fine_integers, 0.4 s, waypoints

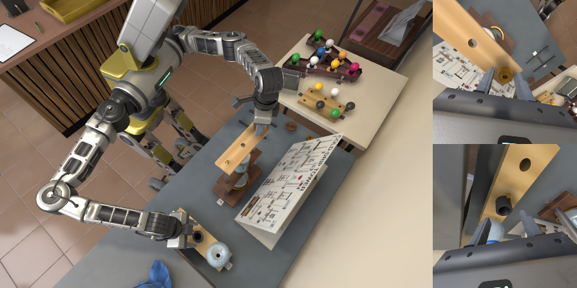R 436 -414 827, 38 18 -91, -42 91 0, 63. L 507 -41 1075, 0 0 -100, -31 95 0, 44. Base. Camera 586 -487 1729, -23 43 -87, 90 44 -2
43556,-41380,82694,-5800,26529,1316,6276,50651,-4087,107482,-4939,30976,15,4370,0,0,0

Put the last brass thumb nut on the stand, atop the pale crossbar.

43582,-41389,82690,-5800,26530,1316,6276,50699,-3669,108851,-4859,30951,47,4370,2,1,2
